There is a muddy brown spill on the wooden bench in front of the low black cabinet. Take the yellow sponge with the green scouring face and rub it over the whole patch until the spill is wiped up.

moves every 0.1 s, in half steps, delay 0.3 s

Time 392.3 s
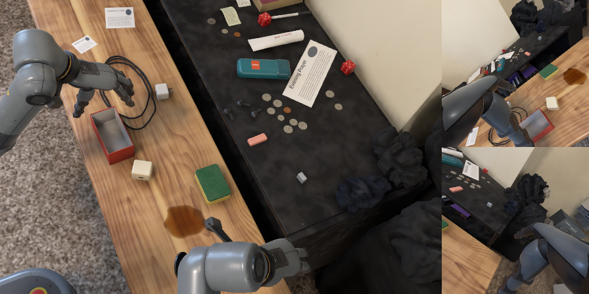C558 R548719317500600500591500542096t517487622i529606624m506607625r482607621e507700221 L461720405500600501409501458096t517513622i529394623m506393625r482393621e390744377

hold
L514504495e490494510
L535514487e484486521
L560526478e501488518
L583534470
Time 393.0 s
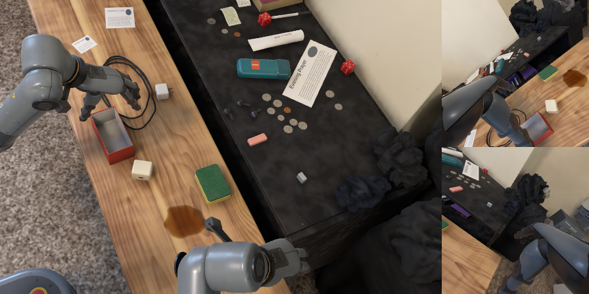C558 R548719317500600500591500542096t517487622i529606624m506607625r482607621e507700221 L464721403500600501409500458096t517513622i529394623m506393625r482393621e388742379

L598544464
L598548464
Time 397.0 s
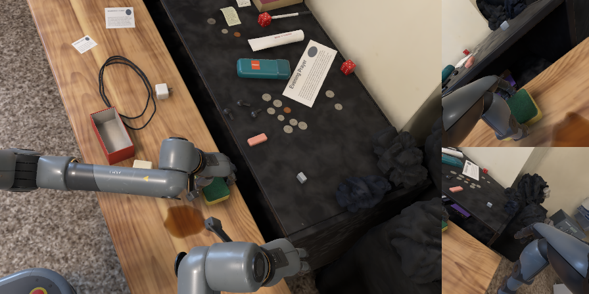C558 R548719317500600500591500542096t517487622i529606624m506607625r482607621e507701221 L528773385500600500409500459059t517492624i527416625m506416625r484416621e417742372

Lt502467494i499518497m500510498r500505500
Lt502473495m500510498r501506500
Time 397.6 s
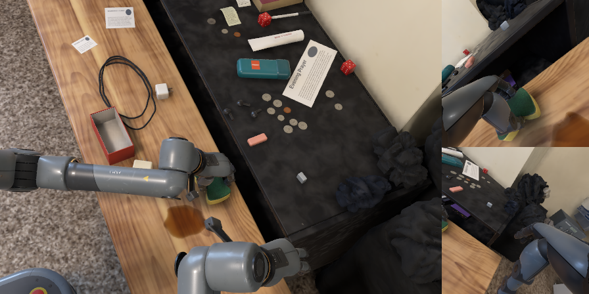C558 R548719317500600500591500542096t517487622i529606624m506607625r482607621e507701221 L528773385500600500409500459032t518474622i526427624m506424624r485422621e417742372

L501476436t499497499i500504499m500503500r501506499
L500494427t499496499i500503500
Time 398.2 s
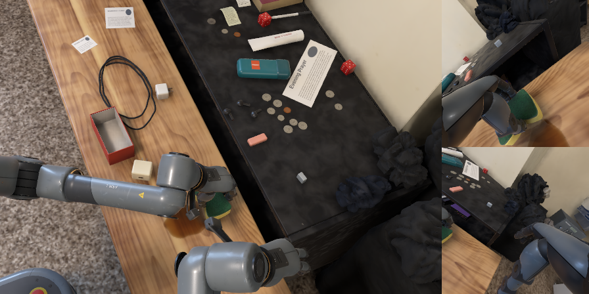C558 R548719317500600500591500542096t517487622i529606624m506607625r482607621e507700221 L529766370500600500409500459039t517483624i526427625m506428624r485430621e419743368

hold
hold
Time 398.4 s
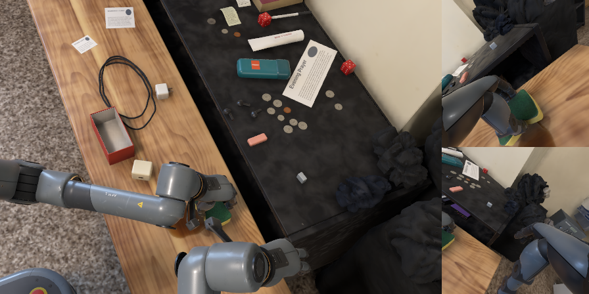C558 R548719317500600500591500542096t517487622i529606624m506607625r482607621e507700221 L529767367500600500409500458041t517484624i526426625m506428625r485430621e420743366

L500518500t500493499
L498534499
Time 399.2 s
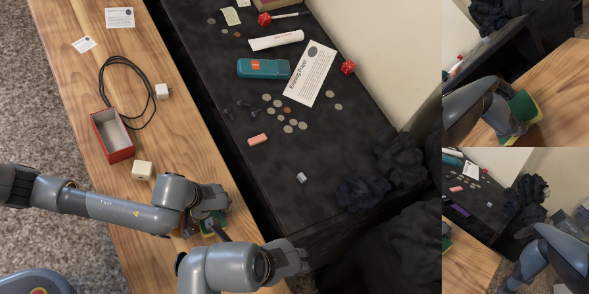C558 R548719317500600500591500542096t517487622i529606624m506607625r482607621e507701221 L526774364500600500409500459043t517486624i526426625m506427625r485430621e417745364

L441504475
L442504474r500502499
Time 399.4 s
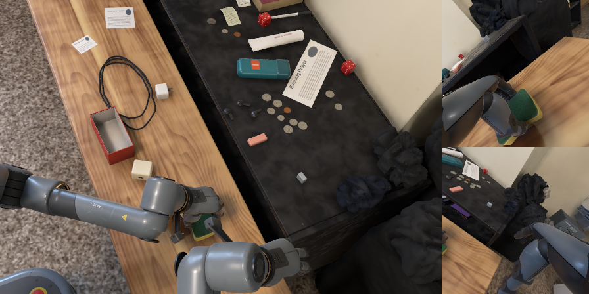C558 R548719317500600500591500542096t517487622i529606624m506607625r482607621e507700221 L520774361501600500409501459043t518486624i526425625m506427625r485430621e412747364

L442502474
L441502478r500502499
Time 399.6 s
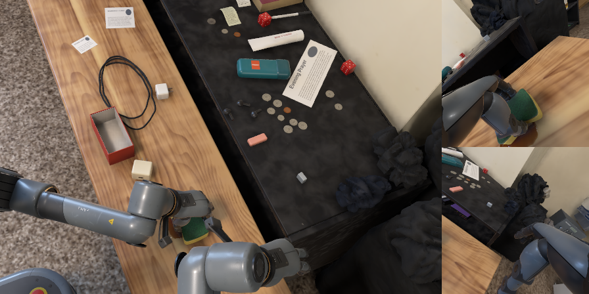C558 R548719317500600500591500542096t517487622i529606624m506607625r482607621e507700221 L514774358501600500409501459043t518486624i526425625m506427625r485429622e406749363

L443502492r500501499
L450504507
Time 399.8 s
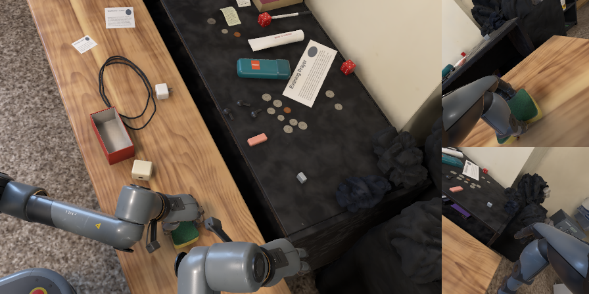C558 R548719317500600500591500542096t517487622i529606624m506607625r482607621e507700221 L508774356501600500409501459043t518486624i526425625m506427625r485429622e401750362

L479504527r500501500
L511504541r500501500
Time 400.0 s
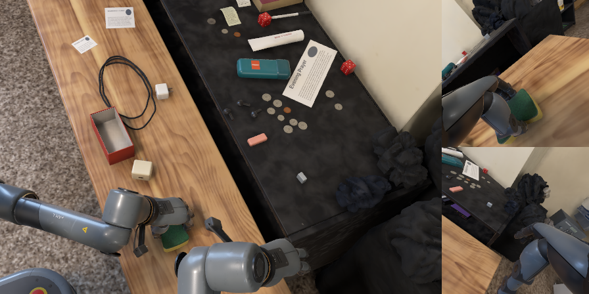C558 R548719317500600500591500542096t517487622i529606624m506607625r482607621e507700221 L502774353501600500409501459043t518486624i526425625m506427625r485428621e395751361

L536502538
L550502530r500501500e547492518
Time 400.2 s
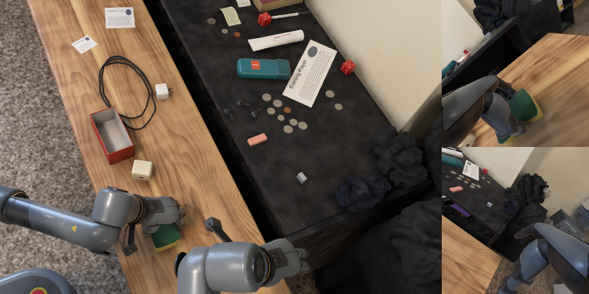C558 R548719317500600500591500542096t517487622i529606624m506607625r482607621e507700221 L497774355501600500409501459043t518486624i526425625m506427625r485428621e390751361

L557502528t499493500
L558502526
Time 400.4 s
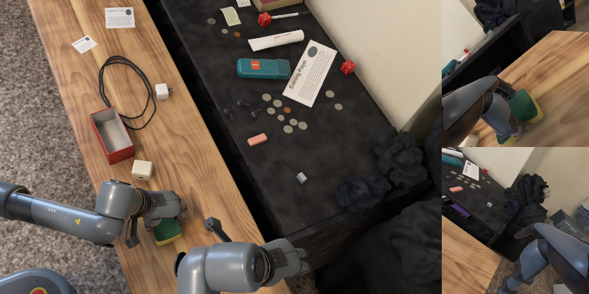C558 R548719317500600500591500542096t517487622i529606624m506607625r482607621e507700221 L500774359500600500409500459043t518486624i526425625m506427625r485427621e390750363

L557502524
L556502525
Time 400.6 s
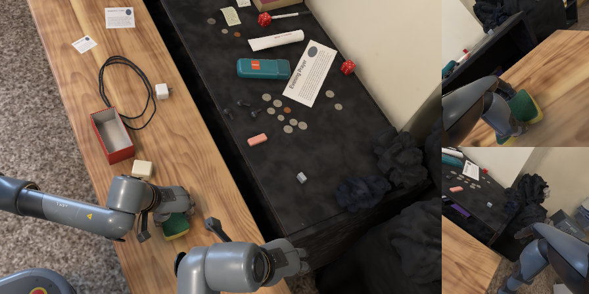C558 R548719317500600500591500542096t517487622i529606624m506607625r482607621e507700221 L504774361500600500409500459044t518486624i526426625m506427625r485427621e395750364

L558502526
L556502525
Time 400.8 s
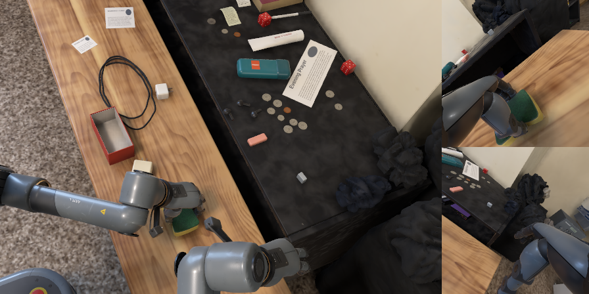C558 R548719317500600500591500542096t517487622i529606624m506607625r482607621e507700221 L512774365500600500409500459045t517488624i526426625m506427625r485427621e401749366

L549504522
L541504519
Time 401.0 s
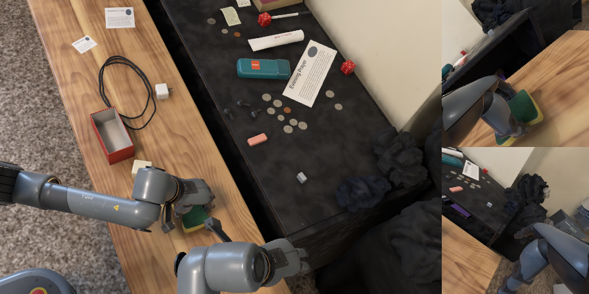C558 R548719317500600500591500542096t517487622i529606624m506607625r482607621e507700221 L518774368500600500409500459045t517488624i526426625m506427625r485427621e407747366

L524502511
hold
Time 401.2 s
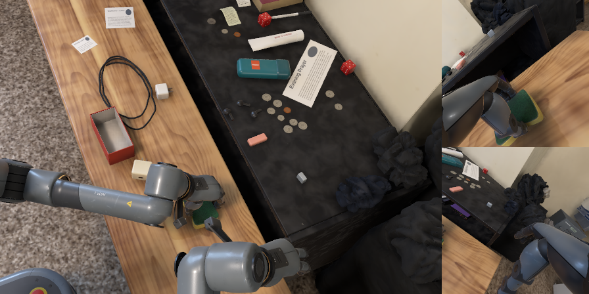C558 R548719317500600500591500542096t517487622i529606624m506607625r482607621e507700221 L522774370500600500409499459045t517488624i526426625m506427625r485427621e412746367

hold
hold
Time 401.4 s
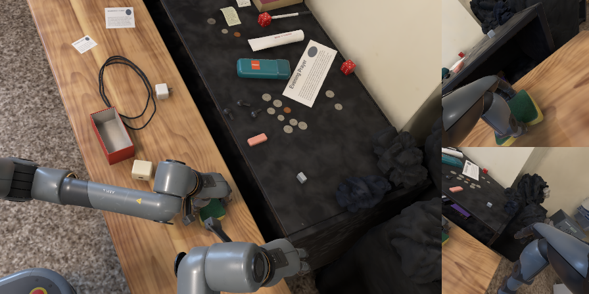C558 R548719317500600500591500542096t517487622i529606624m506607625r482607621e507700221 L527774372500600500409500459045t517488624i526426625m506427625r485427621e416744367

L500484507
L501464516
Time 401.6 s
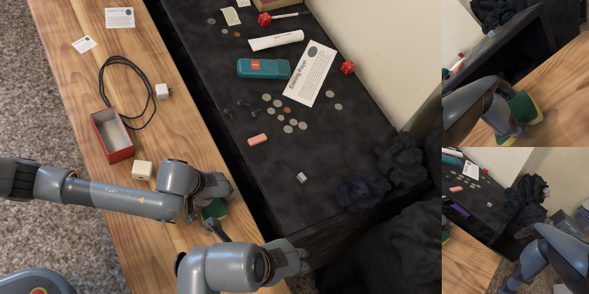C558 R548719317500600500591500542096t517487622i529606624m506607625r482607621e507700221 L528774372500600500409500459045t517488624i526426625m506427625r485427621e417744367

L500454533
L499460547
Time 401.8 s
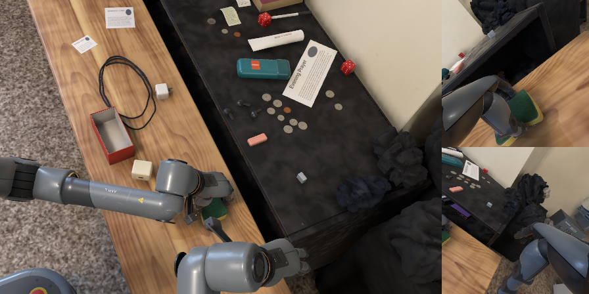C558 R548719317500600500591500542096t517487622i529606624m506607625r482607621e507700221 L528774372500600500409500459045t517488624i526426625m506427625r485427621e417744367

L501490548
L501522538
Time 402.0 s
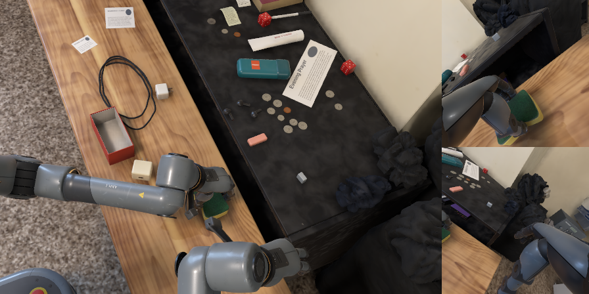C558 R548720317500600500591500542096t517487622i529606624m506607625r482607621e507700221 L528771374500600500409500459044t517487624i526426625m506427625r485427622e418743368

L501538526
L501536516
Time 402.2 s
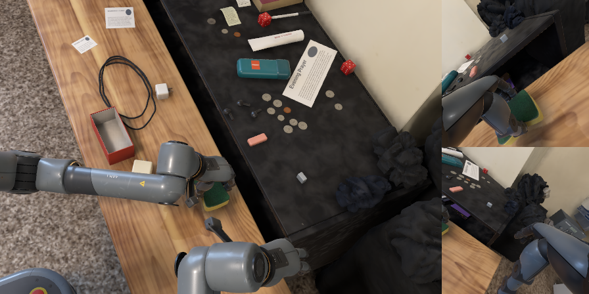C558 R548719317500600500591500542096t517487622i529606624m506607625r482607621e507700221 L528766380500600500409500459044t517487624i526426625m506427625r485426622e418742371

L500520507
L499506502
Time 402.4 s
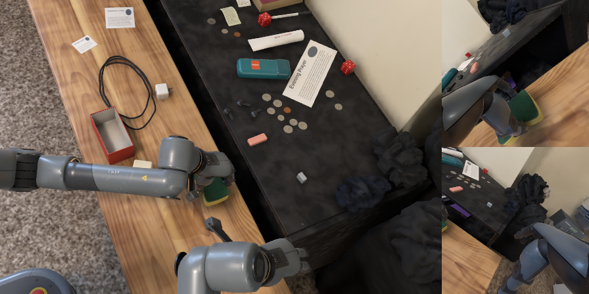C558 R548719317500600500591500542096t517487622i529606624m506607625r482607621e507700221 L528769384500600500409500459044t517487624i526426625m506427625r485426622e418741372

hold
hold
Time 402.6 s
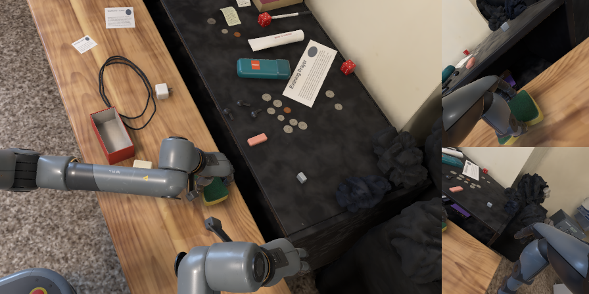C558 R548719317500600500591500542096t517487622i529606624m506607625r482607621e507700221 L528773385500600500409500459044t517487624i526426625m506427625r485426622e417741372

Lt500496500i500499500m500499500r500498500
Lt500508501i501487501m500486501r499486502
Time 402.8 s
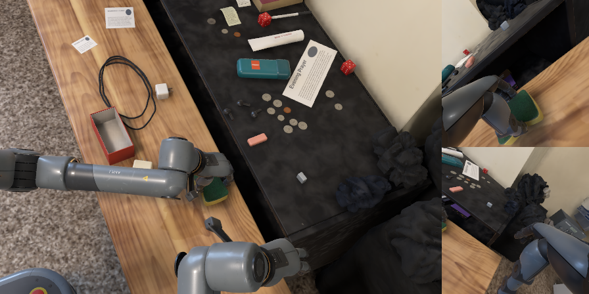C558 R548719317500600500591500542096t517487622i529606624m506607625r482607621e507700221 L528773385500600500409500459044t517487624i526426625m506427625r485426622e417741372

Lt500521499i502476500m500477501r498477502
Lt500523498i502475498m500474500r498477499
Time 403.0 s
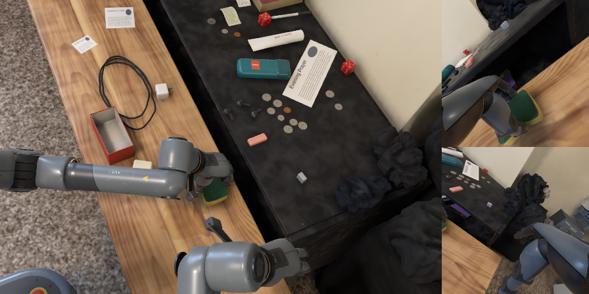C558 R548719317500600500591500542096t517487622i529606624m506607625r482607621e507700221 L528773385500600500409500459044t517487624i526426625m506427625r485426622e417742372

Lt500518497i502485498m500479498r498482497
Lt500508498i501492498r499489498
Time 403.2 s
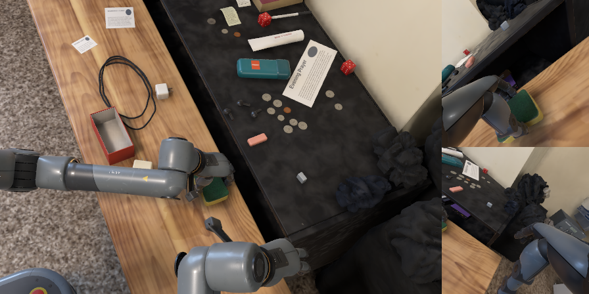C558 R548719317500600500591500542096t517487622i529606624m506607625r482607621e507700221 L528773385500600500409500459059t517493625i527417626m506418626r484417623e417742372

hold
hold
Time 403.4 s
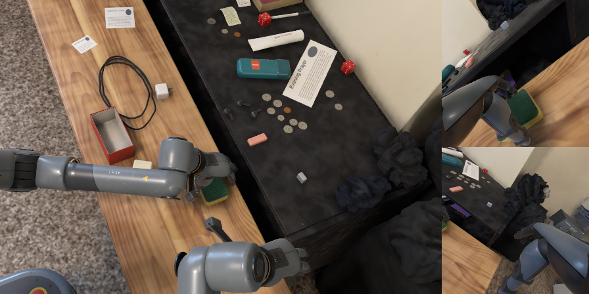C558 R548719317500600500591500542096t517487622i529606624m506607625r482607621e507700221 L528773385500600500409500459092t517508623i529399625m506400626r483401623e417742372

L500498500
hold
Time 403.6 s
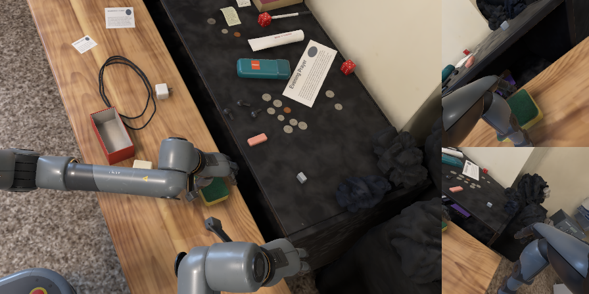C558 R548719317500600500591500542096t517487622i529606624m506607625r482607621e507700221 L528773385500600500409500459096t517513622i529395624m506393625r482394621e417742372

hold
L500498500
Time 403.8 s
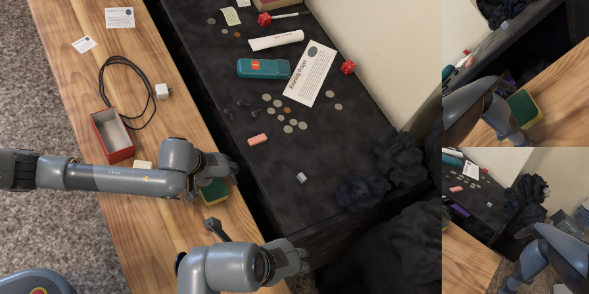C558 R548719317500600500591500542096t517487622i529606624m506607625r482607621e507700221 L528773385500600500409500459096t517513622i529394624m506393624r482393621e417742372

L498494499502500497500
L496488499504500491500
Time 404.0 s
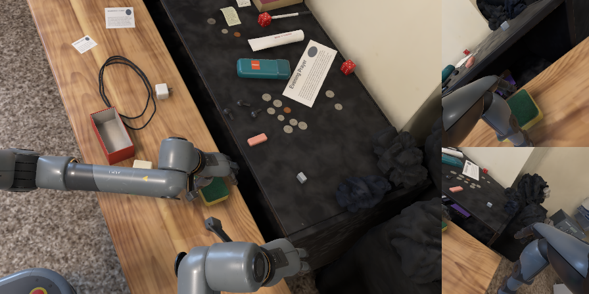C558 R548719317500600500591500542096t517487622i529606624m506607625r482607621e507700221 L528773385500600500409500459096t517513622i529394624m506393624r482393621e417742372

L494482498505500486500
L492478497508500483500e471508505
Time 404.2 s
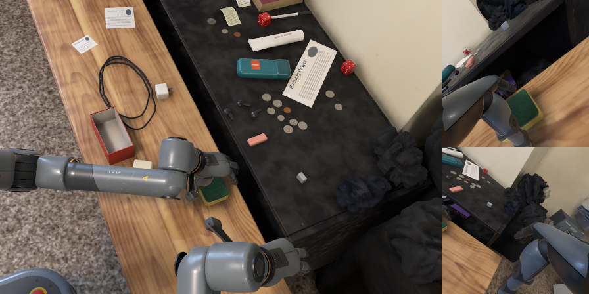C558 R548719317500600500591500542096t517487622i529606624m506607625r482607621e507700221 L528773385500600500409500459096t517513622i529394624m506393624r482393621e417741372

L490468497508500483500
L486456495505500486500
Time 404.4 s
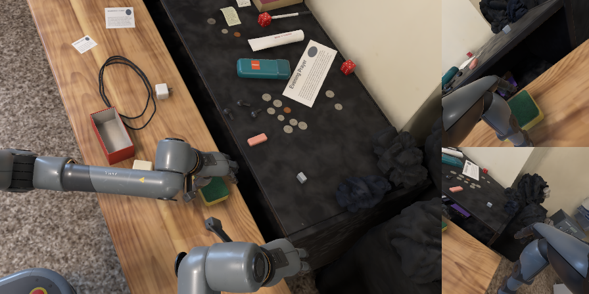C558 R548719317500600500591500542096t517487622i529606624m506607625r482607621e507700221 L528771385503600501409504459096t517513622i529394624m506393624r482393621e416742372

L482438491
L476418489500500503500
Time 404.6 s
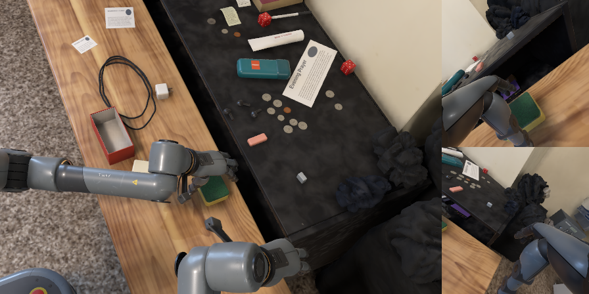C558 R548720317500600500591500542096t517487622i529606624m506607625r482607621e507700221 L527768385511599505410512459096t517513622i529394624m506392624r482393621e412743372

L471410488497500510500
L470410487491500518500
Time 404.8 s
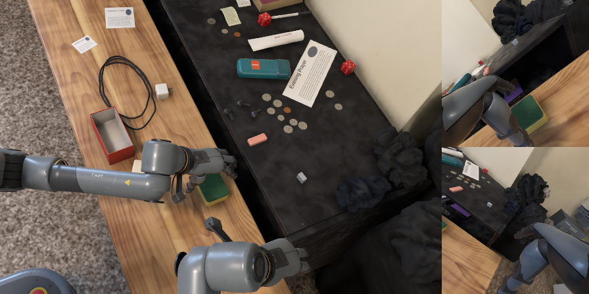C558 R548719317500600500591500542096t517487622i529606624m506607625r482607621e507700221 L526764385515599506410516459096t517513622i529394624m506392624r482393621e410744373

L471424488490502523500
L480442490493502520500
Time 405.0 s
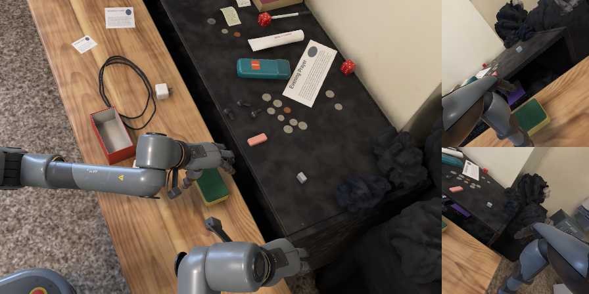C558 R548719317500600500591500542096t517487622i529606624m506607625r482607621e507700221 L523753383514599506410515459096t517513622i529394624m506392624r482393621e410743374

L489464494496500512500
L495484496
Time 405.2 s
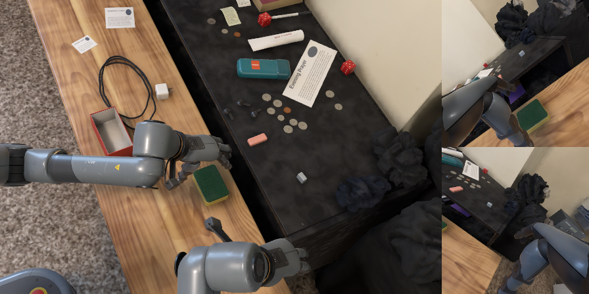C558 R548719317500600500591500542096t517487622i529606624m506607625r482607621e507700221 L519744381507600503409508459096t517513622i529394624m506392624r482393621e413741375

hold
hold
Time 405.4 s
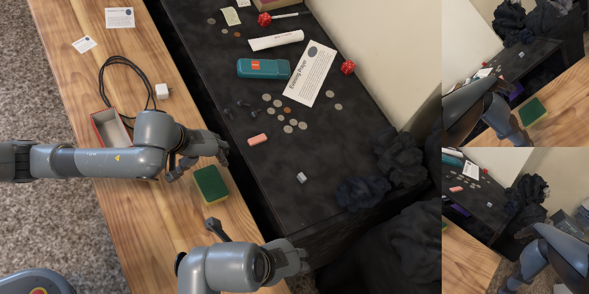C558 R548719317500600500591500542096t517487622i529606624m506607625r482607621e507700221 L517739380501600501409501459096t517513622i529394624m506392624r482393621e417739376

hold
hold
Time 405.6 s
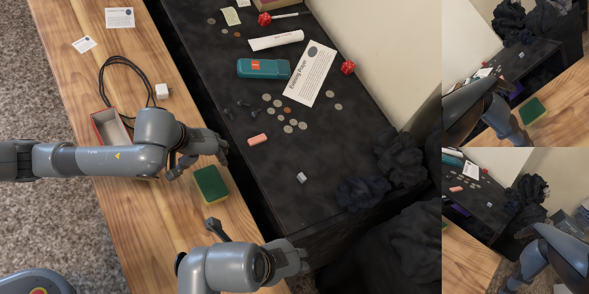C558 R548719317500600500591500542096t517487622i529606624m506607625r482607621e507700221 L517738380500600500409500459096t517513622i529394624m506392624r482393621e418738376

hold
hold
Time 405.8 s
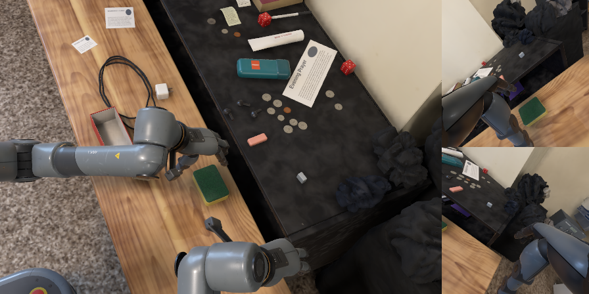C558 R548719317500600500591500542096t517487622i529606624m506607625r482607621e507700221 L517738380500600500409500459096t517513622i529394624m506392624r482393621e419738376

hold
hold
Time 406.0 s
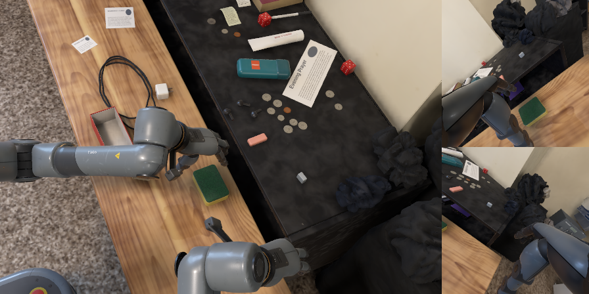C558 R548719317500600500591500542096t517487622i529606624m506607625r482607621e507700221 L517738380500600500409500459096t517513622i529394624m506392624r482393621e419738376

hold
hold
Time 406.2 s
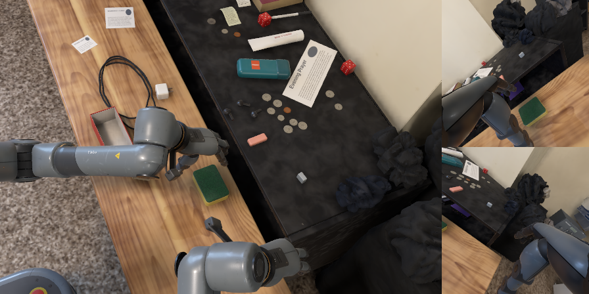C558 R548719317500600500591500542096t517487622i529606624m506607625r482607621e507700221 L517738380500600500409500459096t517513622i529394624m506392624r482393621e419738376

hold
hold
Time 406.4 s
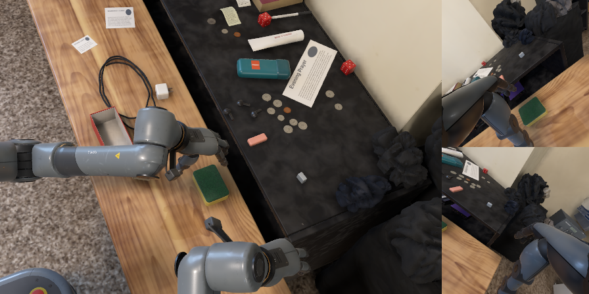C558 R548719317500600500591500542096t517487622i529606624m506607625r482607621e507700221 L517738380500600500409500459096t517513622i529394624m506392624r482393621e419738376

hold
hold
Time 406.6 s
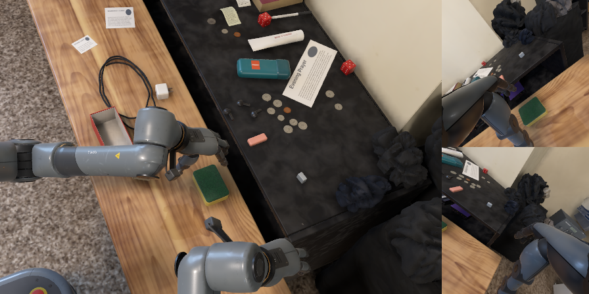C558 R548719317500600500591500542096t517487622i529606624m506607625r482607621e507700221 L517738380500600500409500459096t517513622i529394624m506392624r482393621e419738376

hold
hold
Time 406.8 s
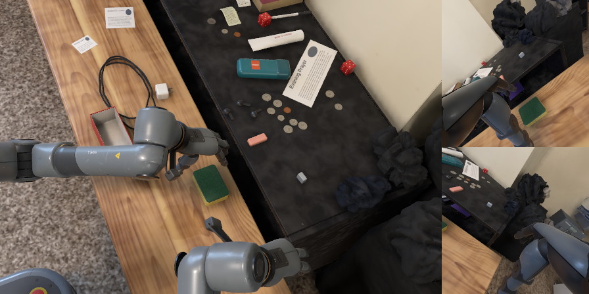C558 R548719317500600500591500542096t517487622i529606624m506607625r482607621e507700221 L517738380500600500409500459096t517513622i529394624m506392624r482393621e419738376

hold
hold
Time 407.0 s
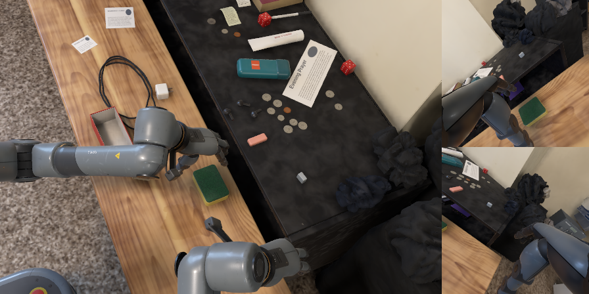C558 R548719317500600500591500542096t517487622i529606624m506607625r482607621e507700221 L517738380500600500409500459096t517513622i529394624m506392624r482393621e419738376

hold
hold
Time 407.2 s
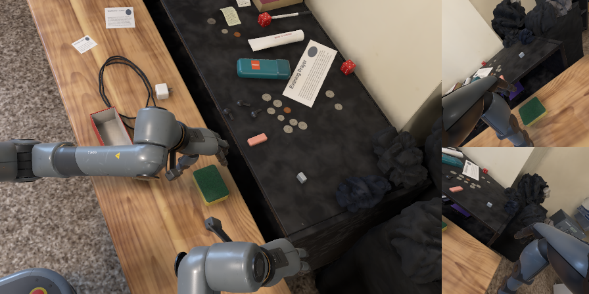C558 R548719317500600500591500542096t517487622i529606624m506607625r482607621e507700221 L517738380500600500409500459096t517513622i529394624m506392624r482393621e419738376

hold
hold
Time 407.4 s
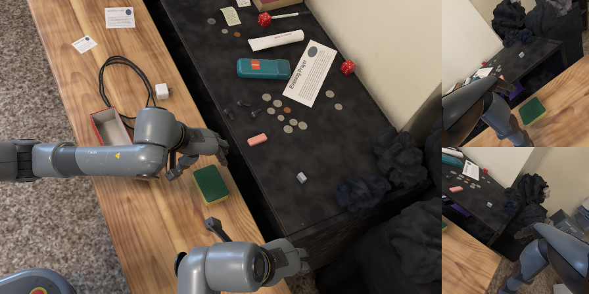C558 R548719317500600500591500542096t517487622i529606624m506607625r482607621e507700221 L517738380500600500409500459096t517513622i529394624m506392624r482393621e419738376

done
